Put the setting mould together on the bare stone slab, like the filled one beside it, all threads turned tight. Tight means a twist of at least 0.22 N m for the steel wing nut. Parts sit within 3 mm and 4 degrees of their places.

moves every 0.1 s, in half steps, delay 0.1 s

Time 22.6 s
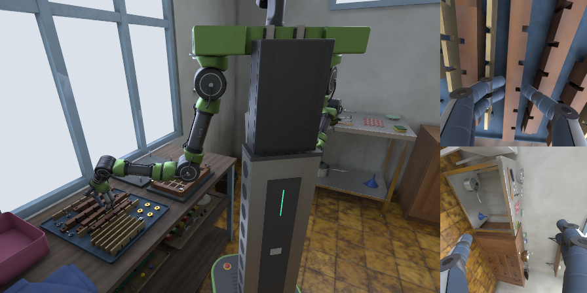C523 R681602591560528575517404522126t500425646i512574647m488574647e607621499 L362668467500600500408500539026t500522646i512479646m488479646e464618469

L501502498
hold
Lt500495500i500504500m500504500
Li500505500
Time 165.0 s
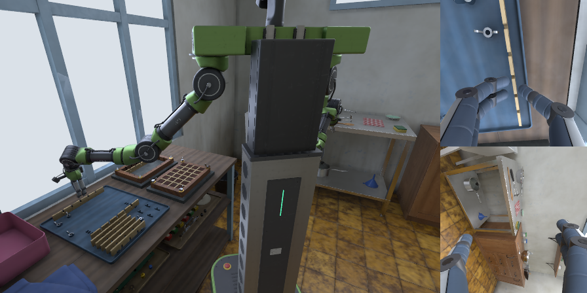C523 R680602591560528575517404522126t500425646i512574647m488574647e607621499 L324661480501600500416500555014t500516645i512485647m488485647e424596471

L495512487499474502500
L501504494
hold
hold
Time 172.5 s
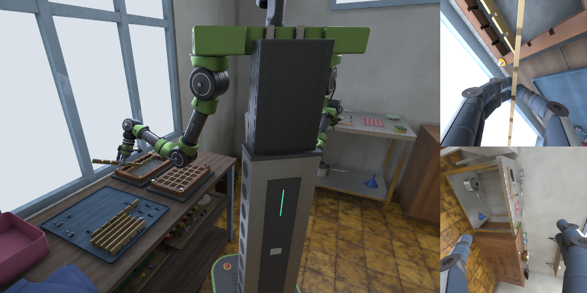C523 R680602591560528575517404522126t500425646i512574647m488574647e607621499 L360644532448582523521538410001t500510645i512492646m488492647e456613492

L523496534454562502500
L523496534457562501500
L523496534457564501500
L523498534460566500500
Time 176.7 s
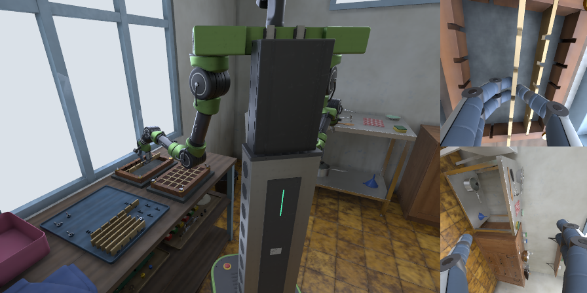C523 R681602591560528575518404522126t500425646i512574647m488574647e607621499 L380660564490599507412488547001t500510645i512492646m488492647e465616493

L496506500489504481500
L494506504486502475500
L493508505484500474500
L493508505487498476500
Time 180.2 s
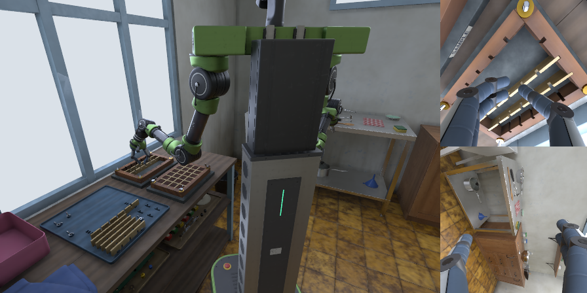C523 R680602591560528575517404522126t500425646i512574647m488574647e607621499 L381653550500599511407504462013t500516645i512486647m488485646e461614495

L504500451522416513500
L504500455523424511500
L504500455524428510500
L506500456528430507500
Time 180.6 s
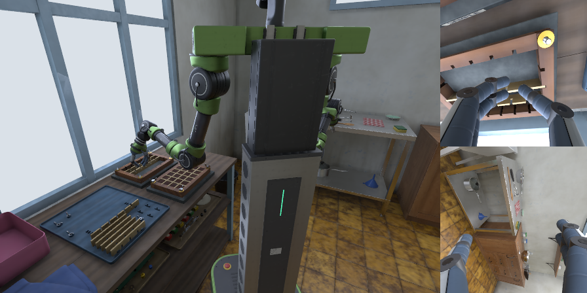C523 R681602591560528575517404522126t500425646i512574647m488574647e607621499 L381653542485597521434506425013t500516645i512486647m488485646e466617490

L506500456528430507500
L506500456529430505500
L506500456531430504500
L505500458534432503500
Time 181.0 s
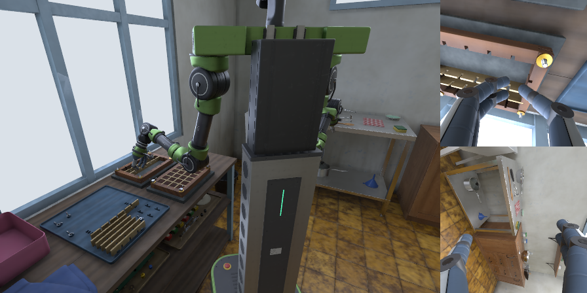C523 R681602591560528575518404522126t500425646i512574647m488574647e607621499 L382653535472592528468519407013t500516645i512485647m488485646e470619486

L506500456534432503500
L504500455535430502500
L507500445543414499500
L507500432555394493500
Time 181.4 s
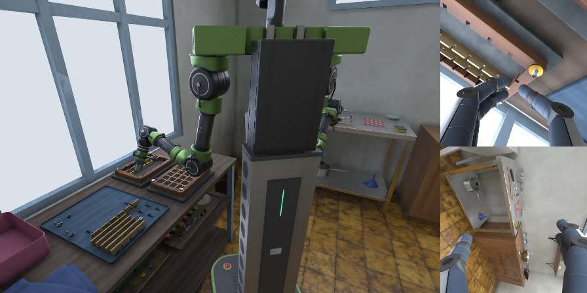C523 R681602591560528575518404522126t500425646i512574647m488574647e607621499 L382653528458585532507539408013t500516645i512485647m488485646e475620481

L508500421562380488500
L507500419565376485500
L507500419565376481500
L508500419562376477500
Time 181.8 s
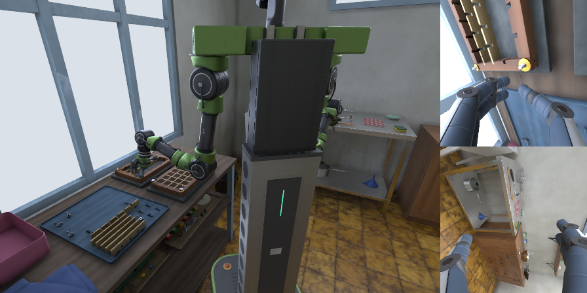C523 R681602591560528575518404522126t500425646i512574647m488574647e607621499 L383653515442577527561563452013t500516645i512485647m488485646e481621475

L508498419561374472500
L507498419559374467500
L507498419560374465500
L504498419557374466500
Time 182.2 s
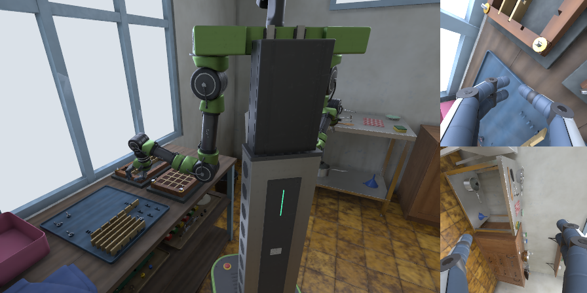C523 R681602591560528575518404522126t500425646i512574647m488574647e607621499 L384653502442580511579554528013t500516645i512485647m488485646e484622473

L504498419554370462500
L503498421552372459500
L502498432544388461500
L502498445534408468500
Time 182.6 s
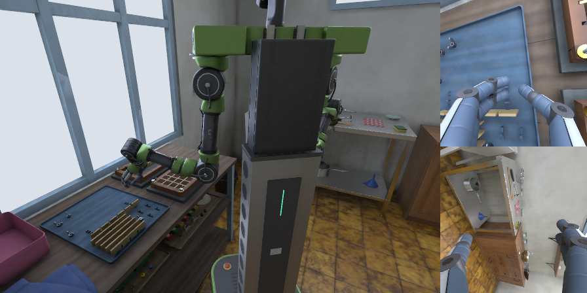C523 R681602591560528575518404522126t500425646i512574647m488574647e607621499 L385653489457590499544522587013t500516645i512485647m488485646e484622471

L502498454525422472500
L503498457521428475500
L501500458519428476500
L501500458518428478500
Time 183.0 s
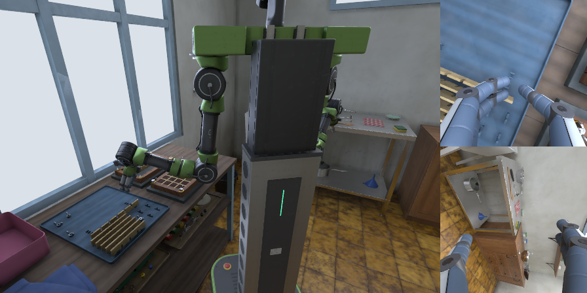C523 R681602591560528575518404522126t500425646i512574647m488574647e607621499 L385653481473596497504505600013t500516645i512485647m488485646e483622471

L501500458515428478500
L502502456515426478500
L502514445514408471500
L501526434514388467500
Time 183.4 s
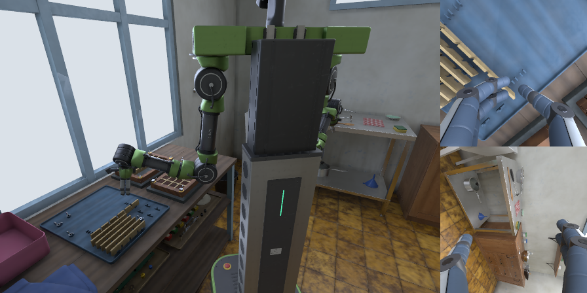C523 R681602591560528575518404522126t500425646i512574647m488574647e607621499 L386654474488599497461498592013t500516645i512485647m488485646e482622470

L501538434512384475500
L502544441508394488500
L505540458504422497500
L505528471500450500500
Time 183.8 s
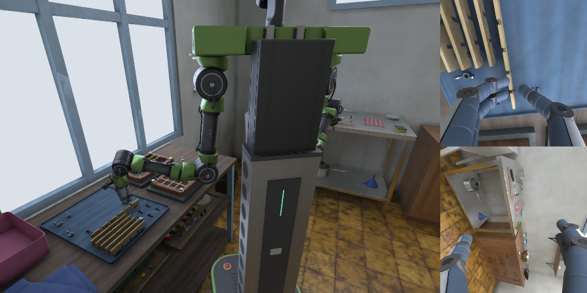C523 R680602591560528575517404522126t500425646i512574647m488574647e607621499 L387661464501600500415500553013t500516645i512485647m488485646e484622470

L503516486499474502500
hold
hold
hold
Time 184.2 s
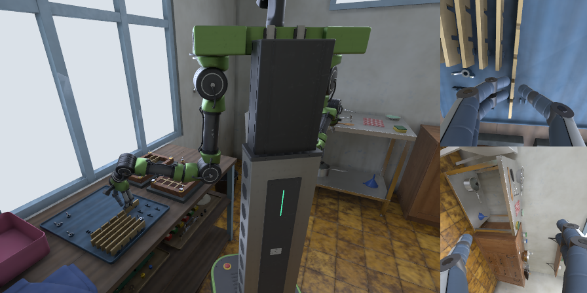C523 R681602591560528575518404522126t500425646i512574647m488574647e607621499 L387663463500600500410500543013t500516645i512485647m488485646e486622471

hold
L501506498
L501512498
L501522498
L500528500
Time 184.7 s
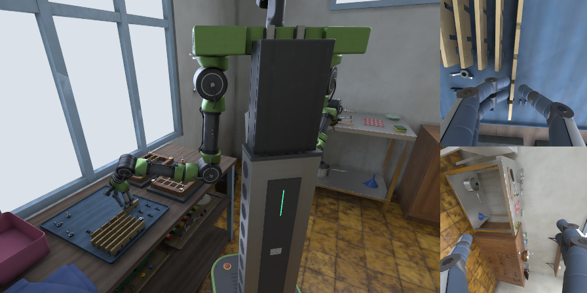C523 R681602591560528575518404522126t500425646i512574647m488574647e607621499 L387665463500600500410500543013t500516645i512485647m488485646e487622471

L500532500
L500530500
L501524498
L501516498
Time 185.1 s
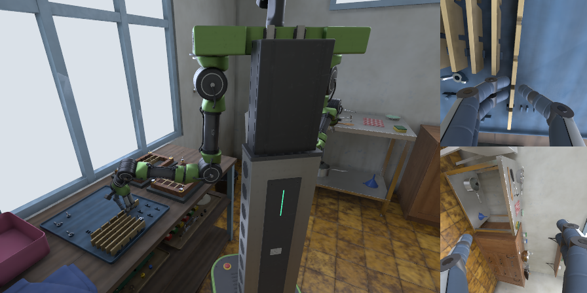C523 R681602591560528575518404522126t500425646i512574647m488574647e607621499 L387670463500600500410500543013t500516645i512485647m488485646e487622471

hold
hold
hold
Lt500496500i500505500m500504500
Lt500495500i500506500
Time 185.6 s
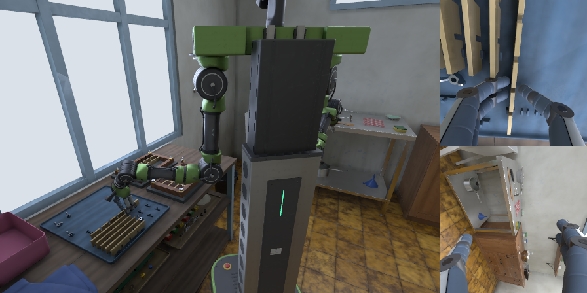C523 R681602591560528575518404522126t500425646i512574647m488574647e607621499 L387671463500600500410500543013t500516645i512486647m488485646e487622471

Lt500495500m500505500
Lt500495500i500506499m500505500
Lt500495500i500502499m500505500
Lt500500499m500505500
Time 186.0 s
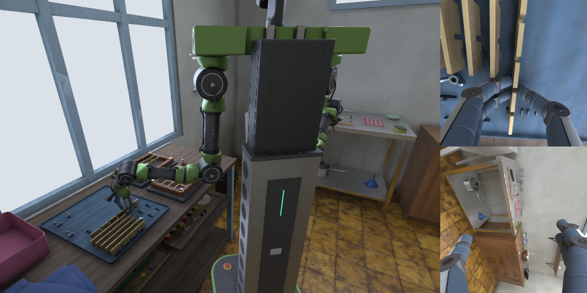C523 R681602591560528575518404522126t500425646i512574647m488574647e607621499 L387671463500600500410500543004t500511646i512490647m488490647e487622471

Lt500496498i500504498m500502499
Lt500492496i500508497m500505497
Lt500488495i500510496m500507496
L498494499m500508496
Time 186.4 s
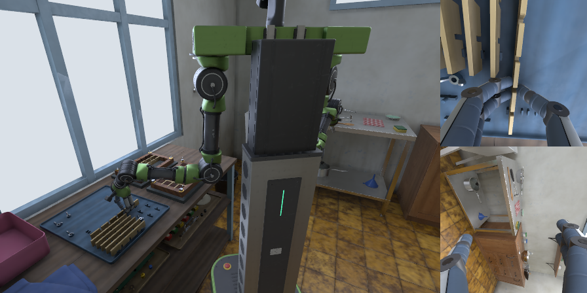C523 R681602591560528575518404522126t500425646i512574647m488574647e607621499 L387671463500600500410500543002t500510645i512491647m488491647e487622471

L498490499t500490496
L500486500
L501484498
hold
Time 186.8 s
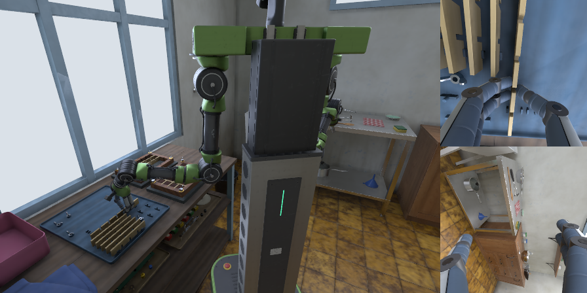C523 R681602591560528575518404522126t500425646i512574647m488574647e607621499 L387669463500600500410500543001t500509645i512491647m488491646e487622471

hold
hold
hold
L502492501498502517500
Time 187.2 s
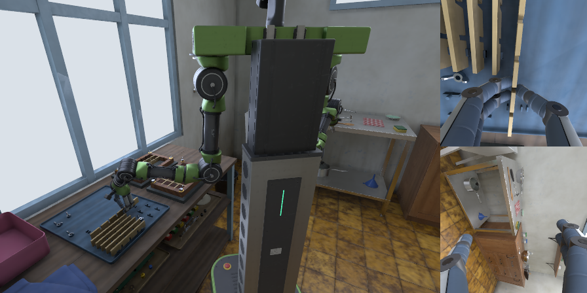C523 R681602591560528575518404522126t500425646i512574647m488574647e607621499 L387668463500600500410500543001t500509645i512491647m488491646e487622471

L503482504494506530500
L507460512490520542500
L508432524486540547500
L511402541477568547500
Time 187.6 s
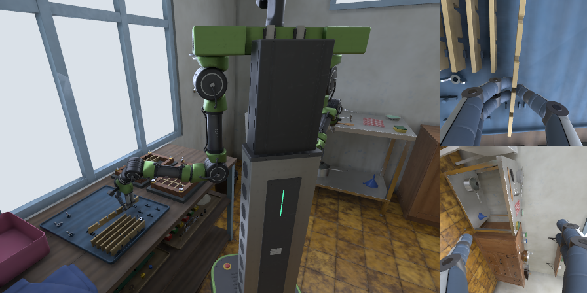C523 R681602591560528575518404522126t500425646i512574647m488574647e607621499 L387663465480598496416485552001t500509645i512491647m488491646e497622473

L511382554467590544500
L508384555464592538500
L506398552465584530500
L507414546468574524500
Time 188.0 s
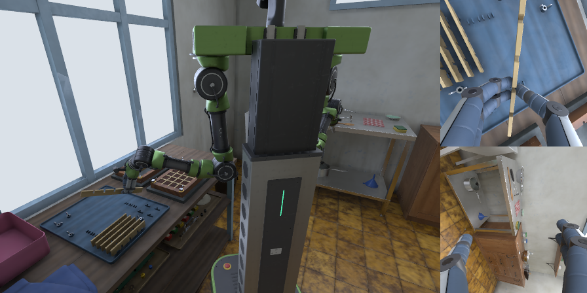C523 R681602591560528575518404522126t500425646i512574647m488574647e607621499 L388644473456589494455484588001t500509645i512491647m488491646e503621473

L507418546467572522500
L507410555455586527500
L509402567444604533500
L509414576434616539500
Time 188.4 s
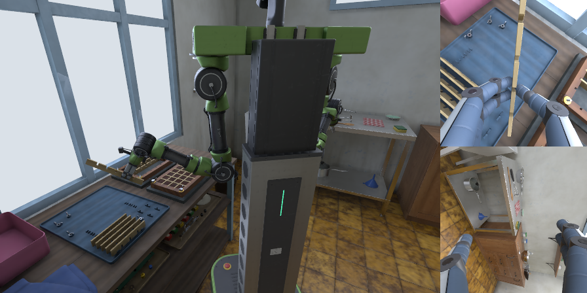C523 R681602591560528575518404522126t500425646i512574647m488574647e607621499 L389629483441580498503504600001t500509645i512491647m488491646e499621472

L511434581428618543500
L510462583423614547500
L510480583423610549500
L510494583423606549500
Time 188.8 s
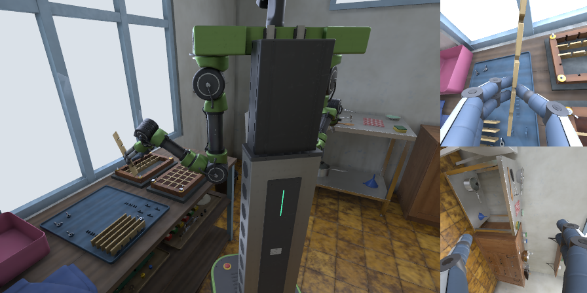C523 R681602591560528575518404522126t500425646i512574647m488574647e607621499 L390620497424564511553551567001t500509645i512491647m488491646e495622471

L511498581423604549500
L509500582422600546500
L509500582421596543500
L507500581418592540500
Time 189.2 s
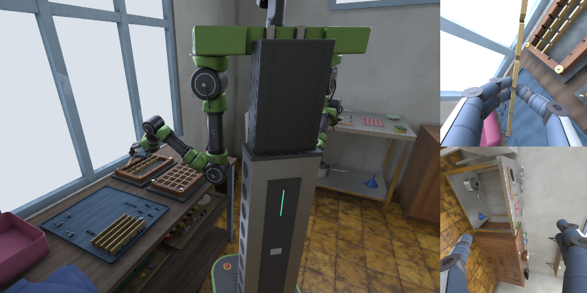C523 R681602591560528575518404522126t500425646i512574647m488574647e607621499 L391620511421553531556583502001t500509645i512491647m488491646e494622470

L507500581416590539500
L507500581413588535500
L506498583412588535500
L508498584409588535500
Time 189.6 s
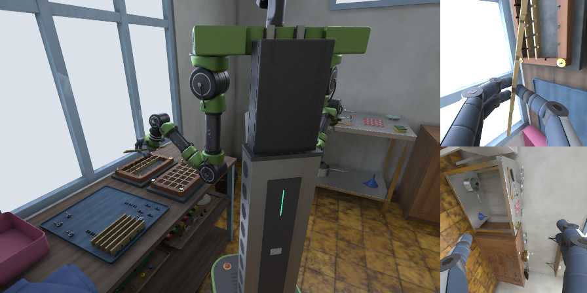C523 R681602591560528575518404522126t500425646i512574647m488574647e607621499 L392620525429555544522576439001t500509645i512491647m488491646e489622472

L508496584408590537500
L508496584405592536500
L506498583403596535500
L506502583402598536500
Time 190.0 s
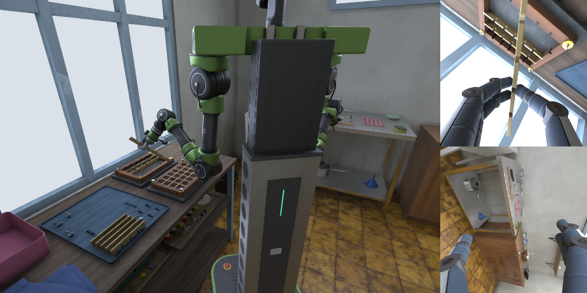C523 R681602591560528575518404522126t500425646i512574647m488574647e607621499 L393620540441567545469533411001t500509645i512491647m488491646e483622478

L507508581404600537500
L507516568419590534500
L506522556437576529500
L505526545450564524500
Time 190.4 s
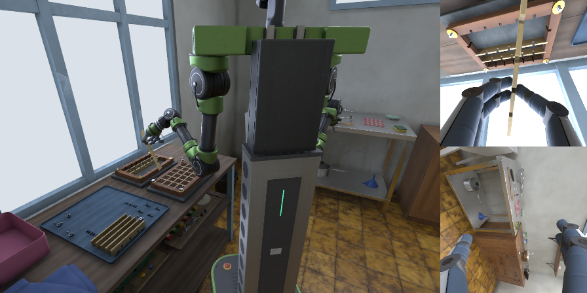C523 R681602591560528575518404522126t500425646i512574647m488574647e607621499 L394623553449577538425482436001t500509645i512491647m488491646e482621481

L506532543454562522500
L505550554446578525500
L506574565436596526500
L503594566434602521500
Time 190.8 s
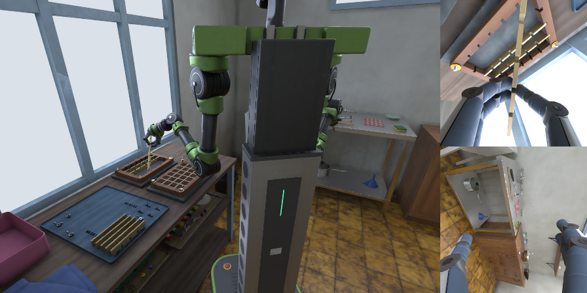C523 R681602591560528575518404522126t500425646i512574647m488574647e607621499 L395631562455582534411458482001t500509645i512491647m488491646e483621480

L502604559438594512500
L499602542448570497500
L499598529456546485500
L497584514460524476500
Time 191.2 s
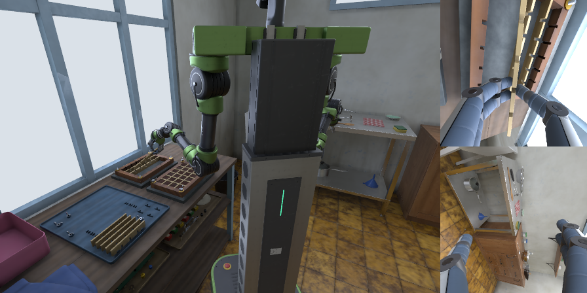C523 R681602591560528575518404522126t500425646i512574647m488574647e607621499 L396648570467592523416460536001t500509645i512491647m488491646e480621483

L498566508464512473500
L499544502474504480500
L500526500484500488500
hold
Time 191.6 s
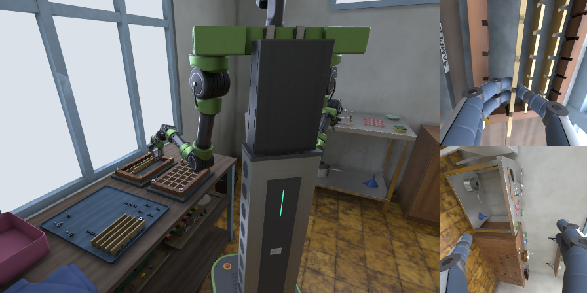C523 R681602591560528575517404522126t500425646i512574647m488574647e607621499 L396658571479597508414478546001t500509645i512491647m488491646e475619490

hold
hold
hold
L498500499499500497500
L496502498499498497500
